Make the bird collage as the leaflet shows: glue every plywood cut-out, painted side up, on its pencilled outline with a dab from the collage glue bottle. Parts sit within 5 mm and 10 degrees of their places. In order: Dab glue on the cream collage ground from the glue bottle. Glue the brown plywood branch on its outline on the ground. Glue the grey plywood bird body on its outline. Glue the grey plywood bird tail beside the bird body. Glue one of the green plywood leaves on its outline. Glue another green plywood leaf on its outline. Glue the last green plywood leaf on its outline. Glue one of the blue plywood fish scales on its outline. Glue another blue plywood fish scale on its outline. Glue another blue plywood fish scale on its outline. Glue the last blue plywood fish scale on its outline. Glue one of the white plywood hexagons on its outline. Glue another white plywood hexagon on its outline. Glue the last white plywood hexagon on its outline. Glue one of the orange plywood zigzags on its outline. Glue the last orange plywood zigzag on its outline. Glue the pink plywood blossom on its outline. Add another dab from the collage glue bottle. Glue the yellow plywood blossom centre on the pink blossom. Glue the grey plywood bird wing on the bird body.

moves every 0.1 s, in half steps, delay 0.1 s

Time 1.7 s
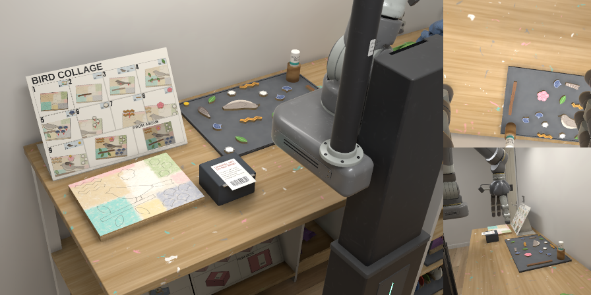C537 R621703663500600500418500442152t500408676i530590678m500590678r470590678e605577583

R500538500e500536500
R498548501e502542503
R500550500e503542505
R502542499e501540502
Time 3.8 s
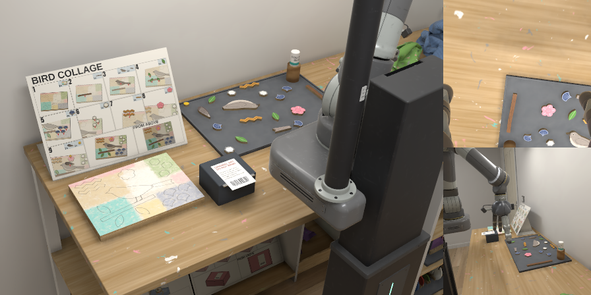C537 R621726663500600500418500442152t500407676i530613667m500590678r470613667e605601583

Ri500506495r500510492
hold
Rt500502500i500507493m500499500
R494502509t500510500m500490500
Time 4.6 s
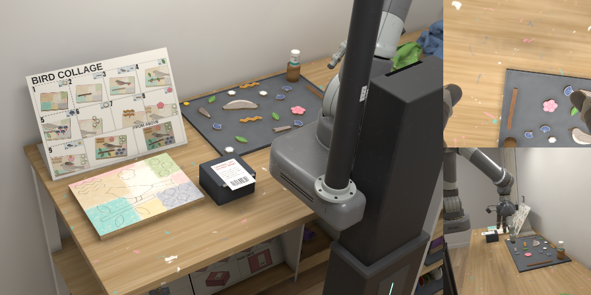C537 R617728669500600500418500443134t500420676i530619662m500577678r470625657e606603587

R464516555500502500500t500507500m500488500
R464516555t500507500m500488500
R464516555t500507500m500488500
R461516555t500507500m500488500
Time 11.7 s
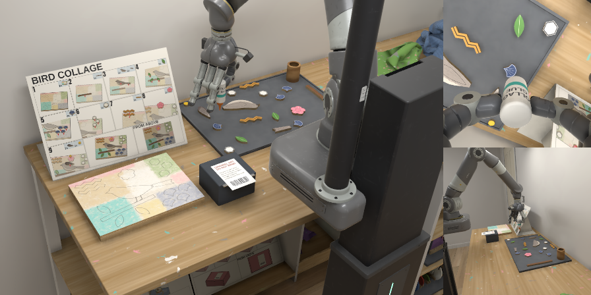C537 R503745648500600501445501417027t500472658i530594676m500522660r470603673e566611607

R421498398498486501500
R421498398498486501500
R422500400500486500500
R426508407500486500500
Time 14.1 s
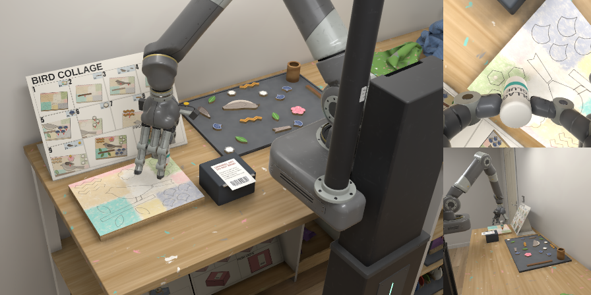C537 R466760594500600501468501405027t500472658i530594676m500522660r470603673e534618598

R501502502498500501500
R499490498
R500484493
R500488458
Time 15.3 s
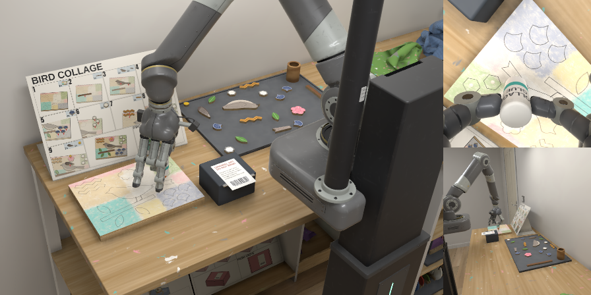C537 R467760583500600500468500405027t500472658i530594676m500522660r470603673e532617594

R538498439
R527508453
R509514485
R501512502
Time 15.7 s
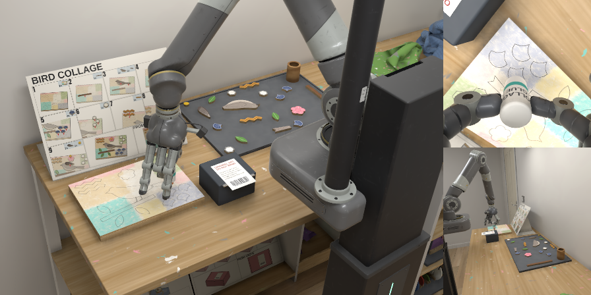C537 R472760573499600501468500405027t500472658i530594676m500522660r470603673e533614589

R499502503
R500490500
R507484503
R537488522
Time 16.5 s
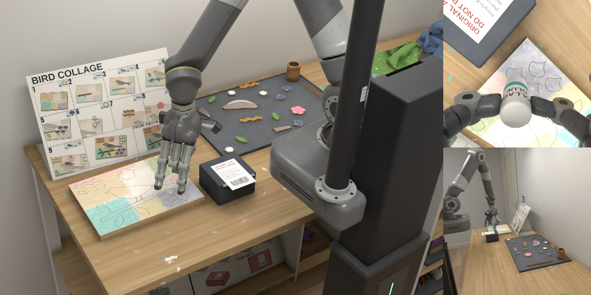C537 R482760579499600500468500405027t500472658i530594676m500522660r470603673e539611590

R497502499
R502490499
R500484493
R498488459
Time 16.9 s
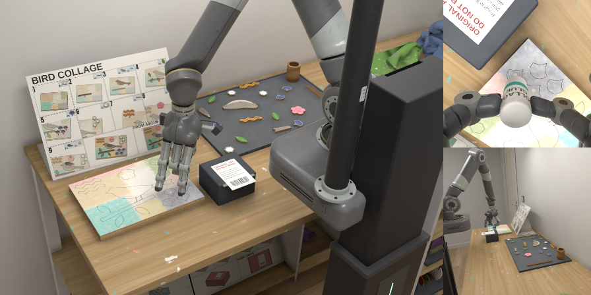C537 R481760579499600500468500405027t500472658i530594676m500522660r470603673e539611590

R499498430t500505499m500490495
R501508448
R501514483
R503510501
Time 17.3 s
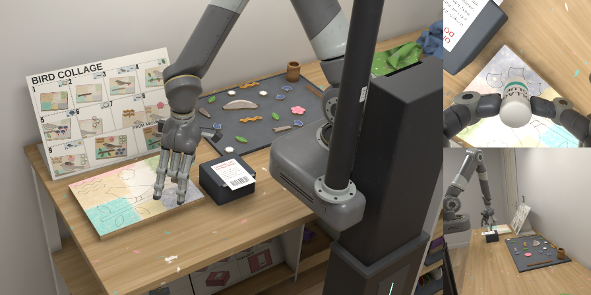C537 R481760569499600501468500405027t500472658i530594676m500522659r470603673e537610585

R501502502
R499490498
R492484495
R464488480
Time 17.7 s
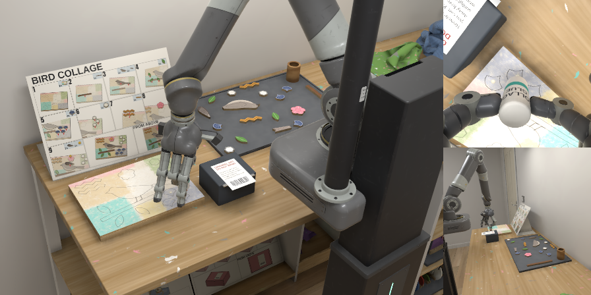C537 R481760568500600500468500405027t500472658i530594676m500522659r470603673e536610585

R439498462
R453510470
R485516491
hold
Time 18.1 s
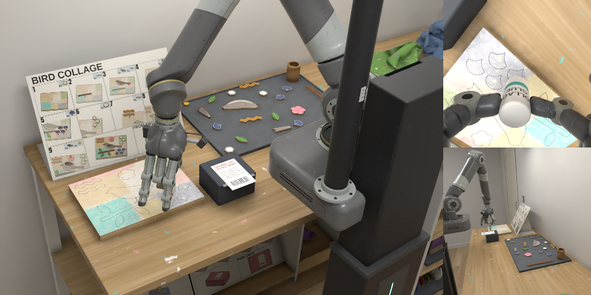C537 R472760563500600500468500405027t500472658i530594676m500522659r470603673e530614584

hold
R497492499
R493486497
R469488484
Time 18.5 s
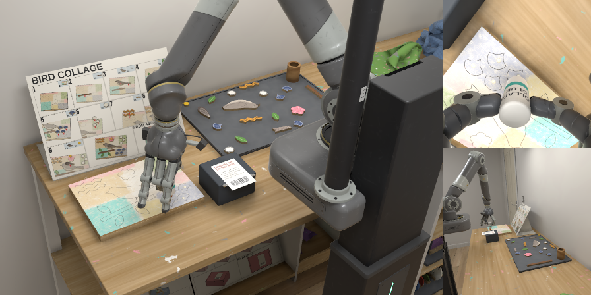C537 R472760563500600500468500405027t500472658i530594676m500522659r470603673e530614584

R439494470
R424500460
R429502464
R459508479
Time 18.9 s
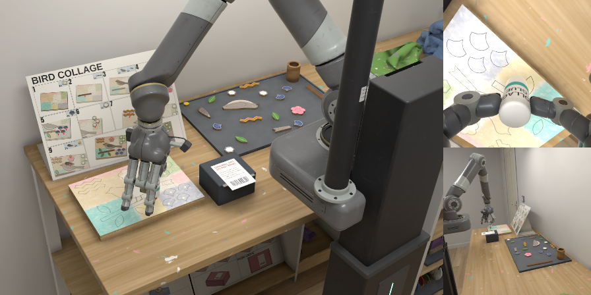C537 R460759557500600500468500405027t500472658i530594676m500522659r470603673e524618582

R489514493
hold
hold
R501490502
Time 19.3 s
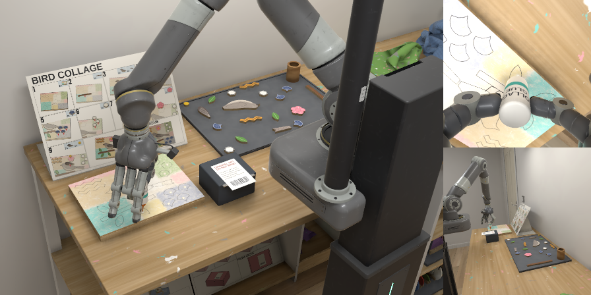C537 R455761554500600500468500405027t500472658i530594676m500522659r470603673e519621581

R495484503
R462488511
R434496519
R451502516
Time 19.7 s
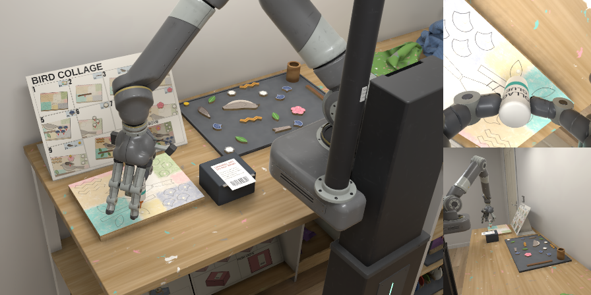C537 R452759555499600500468500405027t500472658i530594676m500522659r470603673e519622582

hold
R502498499
hold
hold
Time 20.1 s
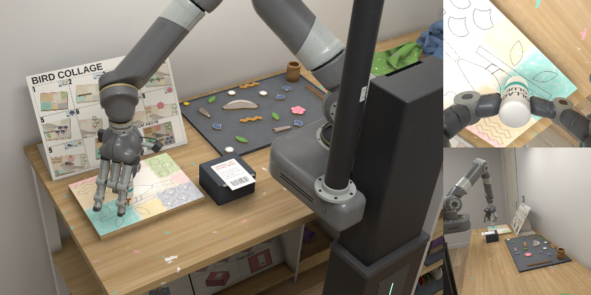C537 R445759557500600500468500405027t500472658i530594676m500522659r470603673e516625583

R501508502
R505514504e495510510
hold
hold
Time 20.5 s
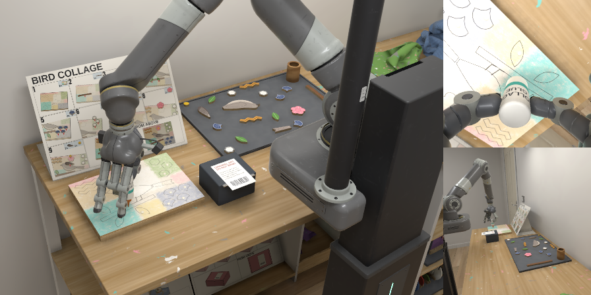C537 R446761558500600500468500405027t500472658i530594676m500522659r470603673e515626583

R500490500
R500484496
R493488476t500506497m500491496
R485496453
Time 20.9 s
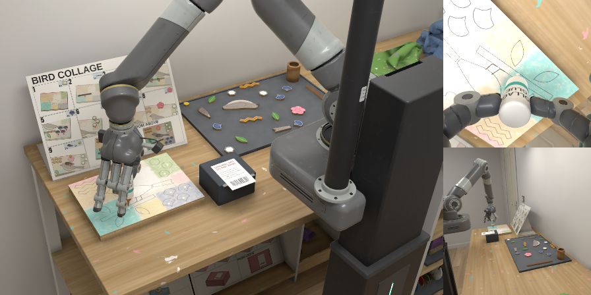C537 R445759557500600500468500405027t500472658i530594676m500522659r470603673e516625584

R482500441
R483502445
R490508469
R498514492
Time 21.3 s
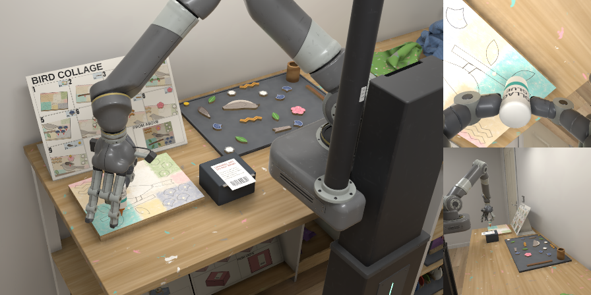C537 R442759546500600500468500405027t500472658i530594676m500522659r470603673e511627578

hold
hold
R502490499
R497484502
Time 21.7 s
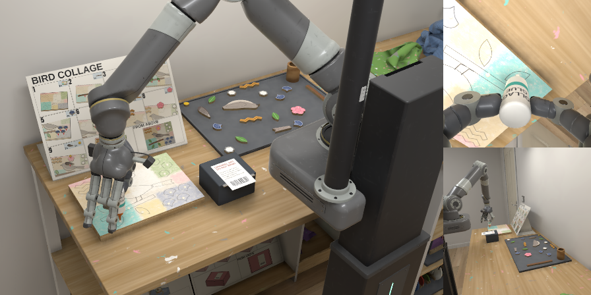C537 R441761545500600500468500405027t500472658i530594676m500522659r470603673e510628577

R478488521
R457496541
R448500549
R451502547
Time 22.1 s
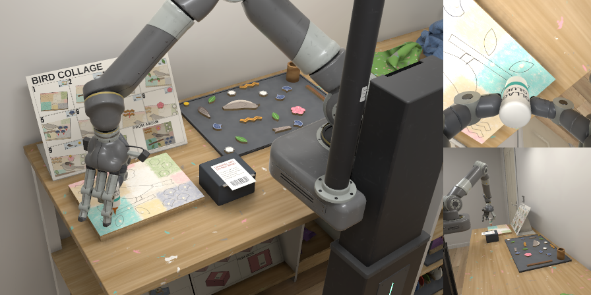C537 R436759549499600500468500405027t500472658i530594676m500522659r470603673e510630579

R472508527
R491514508
R500510500
hold
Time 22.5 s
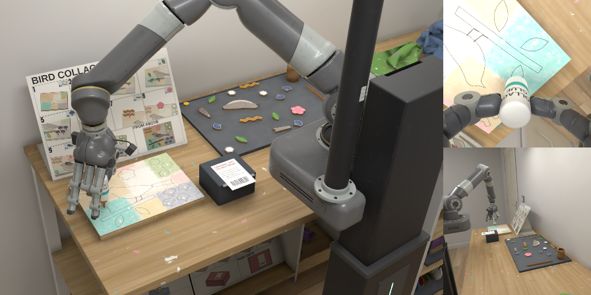C537 R430761556500600500468500405027t500472658i530594676m500522659r470603673e506635581

R502490499
R497482507
R479488539
R459496575
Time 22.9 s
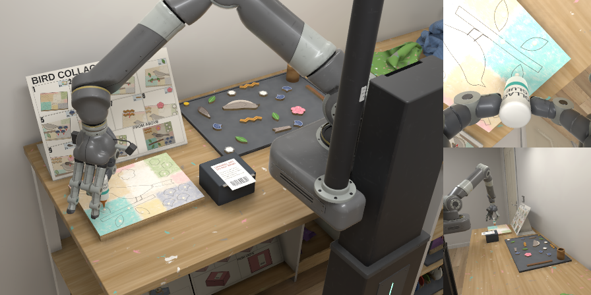C537 R429759556499600500468500405027t500472658i530594676m500522659r470603673e507634581

R451500591
R455502587
R472508550
R491514515
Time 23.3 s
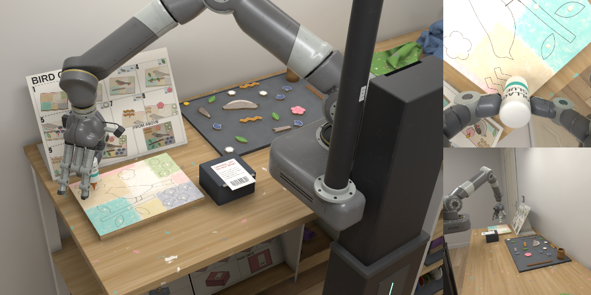C537 R420759574500600500468500405027t500472658i530594676m500522659r470603673e505641587

R500510500
hold
R500490500
R498484504
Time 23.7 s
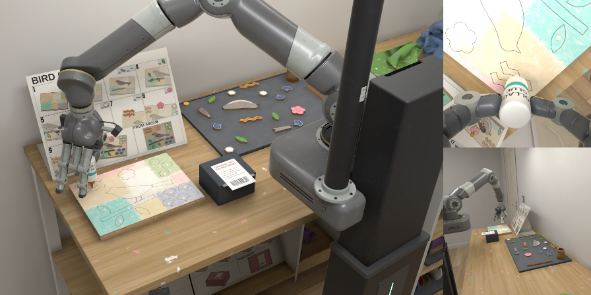C537 R418761576500600500468500405027t500472658i530594676m500522659r470603673e504643588

R488488522
R479496539
R483508529
R494516509
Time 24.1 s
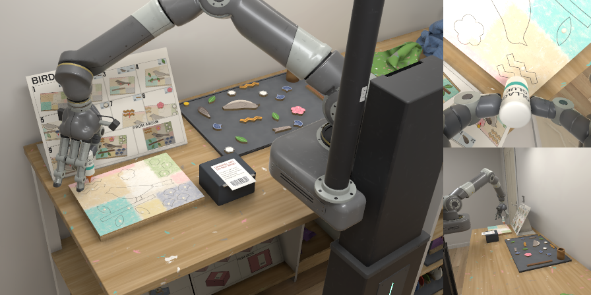C537 R416759580500600500468500405027t500472658i530594676m500522659r470603673e503644589

hold
hold
R501492502
R507486500
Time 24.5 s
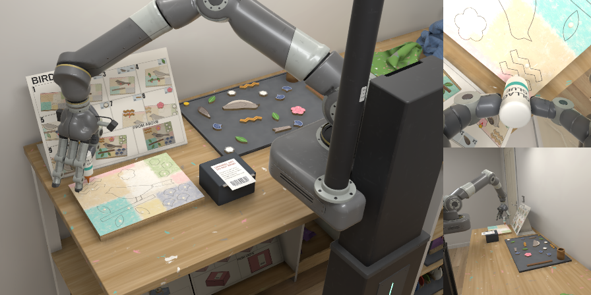C537 R415761581500600500468500405027t500472658i530594676m500522659r470603673e503646589

R537488491
R571494482
R588496479
R591498479e547446511
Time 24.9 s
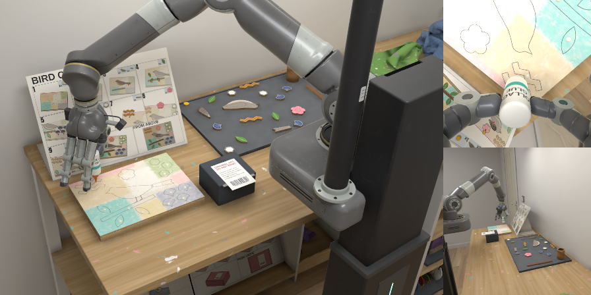C537 R423759580499600500468500405027t500472658i530594676m500522659r470603673e508639590

R588500479
R580502481
R551508487
R517514497
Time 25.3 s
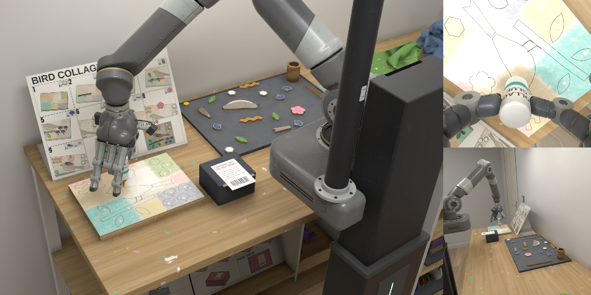C537 R442759575499600500468500405027t500472658i530594676m500522659r470603673e518627591

R500512500
R498502501
R500490500
R499484506
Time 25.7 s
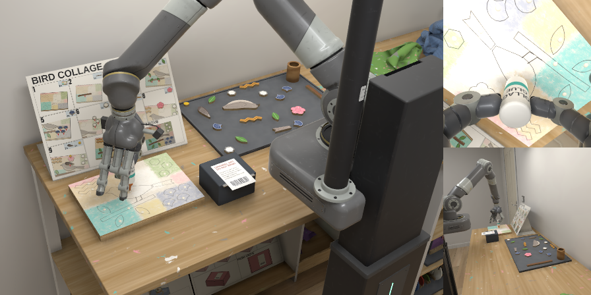C537 R444761575500600500468500405027t500472658i530594676m500522659r470603673e518627591

R492488536
R485496568
R482500582
R483500576
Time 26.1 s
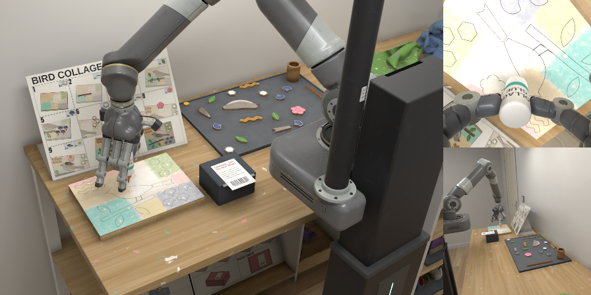C537 R443759582500600500468500405027t500472658i530594676m500522659r470603673e519628594

R491508546
R497514514
R500512500
R501502497
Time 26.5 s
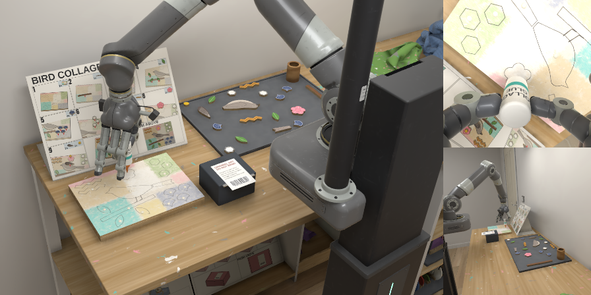C537 R440761593500600500468500405027t500472658i530594676m500522659r470603673e519631599

R502490499
R508482505
R537488529
R569496554
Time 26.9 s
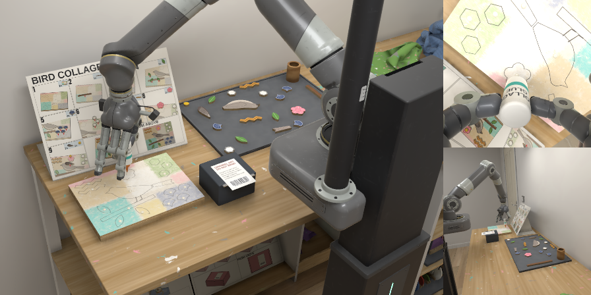C537 R441759593499600500468500405027t500472658i530594676m500522659r470603673e520630599

R583498566
R578500562
R545500535
R514500510
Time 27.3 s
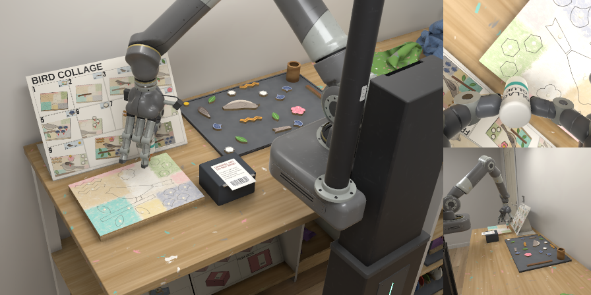C537 R457759606499600500468500405027t500472658i530594676m500522659r470603673e532624604

hold
hold
R500508500
R497514499
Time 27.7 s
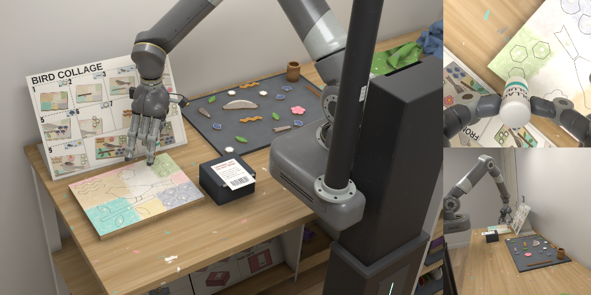C537 R459759608499600500468500405027t500472658i530594676m500522659r470603673e533624604

R494510499
R497500499
R502484499
R502472499
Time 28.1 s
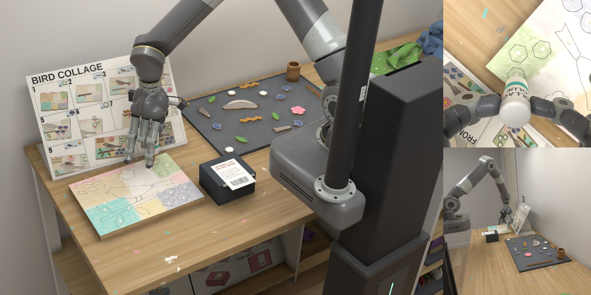C537 R458761607500600500468500405027t500472658i530594676m500522659r470603673e531625605

R500480500
hold
hold
hold
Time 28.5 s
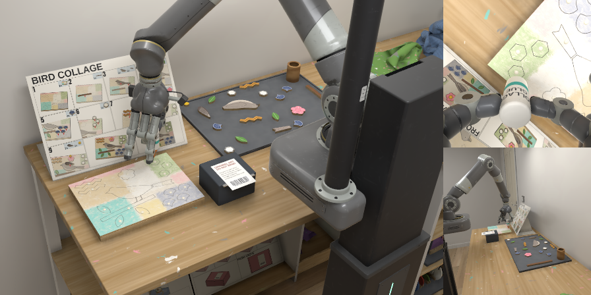C537 R458757607499600500468500405027t500472658i530594676m500522659r470603673e533623604

R505470504500504500500
R510442513500506500500
R526432526500508500500
R541436543499510498500
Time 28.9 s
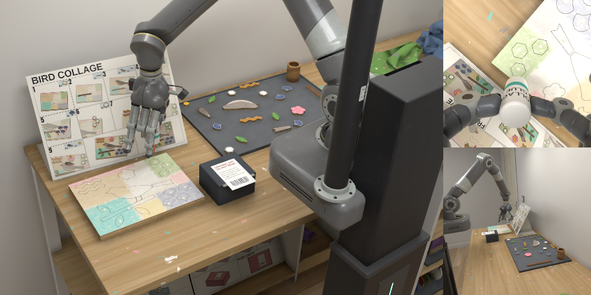C537 R459751609499600500465500406027t500472658i530594676m500522659r470603673e536620602

R558452568499512498500
R576470585499514498500
R584486594500514500500
R585496596500514500500
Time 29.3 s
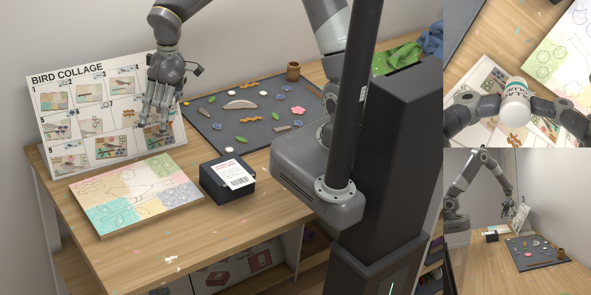C537 R472740623500600500457500410027t500472658i530594676m500522659r470603673e549613602

R586500597499514498500e551500522
R586500597499514498500e548504524
R586500597502514499500e544504522
R585500596502514499500e540506523
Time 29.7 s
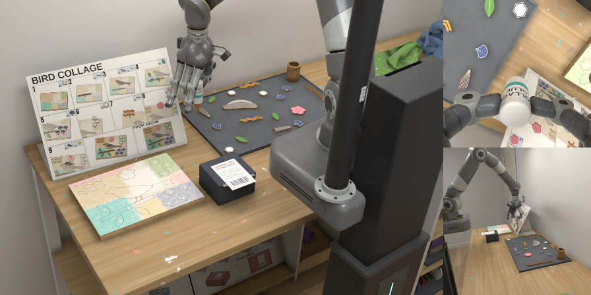C537 R491739645500600499448499415027t500472658i530594676m500522659r470603673e561612606

R585500596500514500500
R585500596500514500500
R586500597502514499500
R585500596502514499500
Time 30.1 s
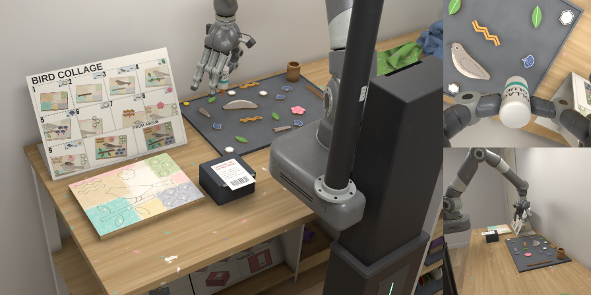C537 R510740666499600499439499421027t500472658i530594676m500522659r470603673e570614611

R585498596502514499500
R586500597502514499500
R585500596500514500500
R585500596500514500500
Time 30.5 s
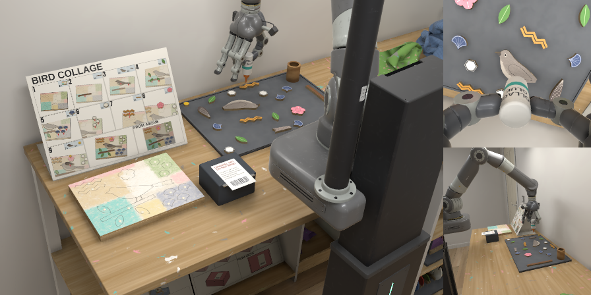C537 R530739688500600500431500428027t500472658i530594676m500522659r470603673e577619618

R585500596502514499500
R585500596502514499500
R584500594502514499500
R583500592502514499500
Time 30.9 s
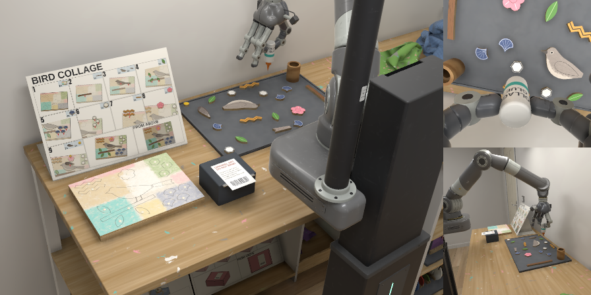C537 R549739710500600499423499436027t500472658i530594676m500522659r470603673e583629627

R575500583502512499500
R564502573502512499500
R551510560502510499500t500506497m500491497
R540518546502506499500
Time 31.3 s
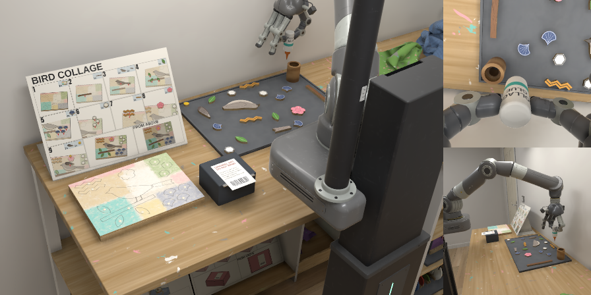C537 R566740729500600499417499444027t500472658i530594676m500522659r470603673e586642637

R526526531502506499500
R512526516
R503516505
hold
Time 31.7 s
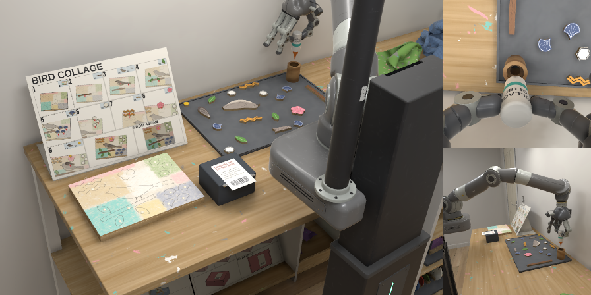C537 R572745736500600499415499448027t500473657i530594676m500523660r470603673e586652642

hold
hold
hold
R499514498
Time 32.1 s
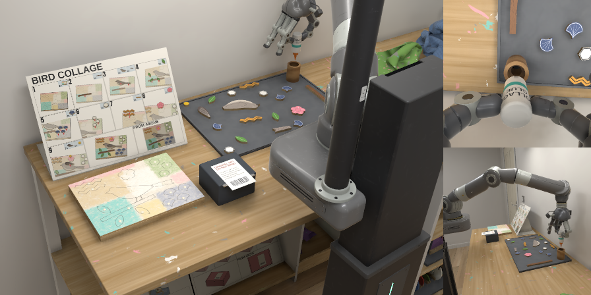C537 R572745736500600500415500448027t500473657i530594676m500523660r470603673e587652642

R499530498
R500540500
R500542500
R500536500
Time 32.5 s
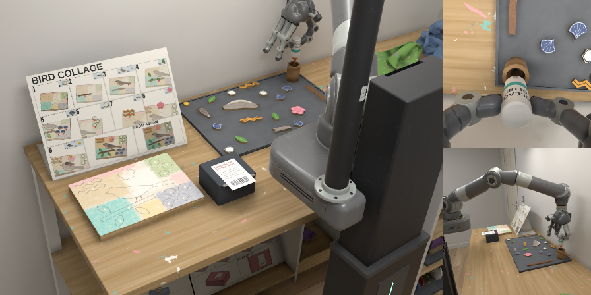C537 R572751736500600500415500448027t500473657i530594676m500523660r470603673e587655642

R500528500
R500514500
hold
hold
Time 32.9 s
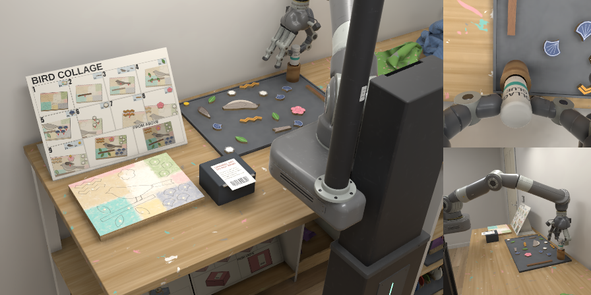C537 R572758736500600500415500448027t500473657i530594676m500523660r470603673e587658644

hold
R500500500
R500502500
R500506500
R500510500
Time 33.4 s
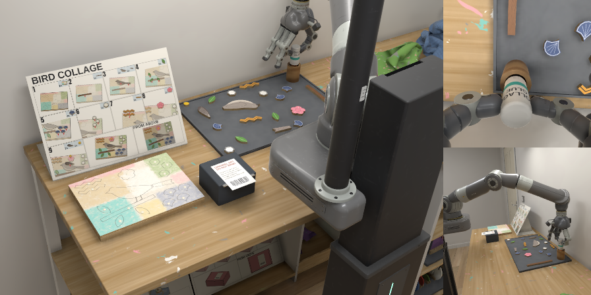C537 R572758736500600500415500448027t500473657i530594676m500523660r470603673e587657644

R500514500
R500516500
R500514500
R499512498
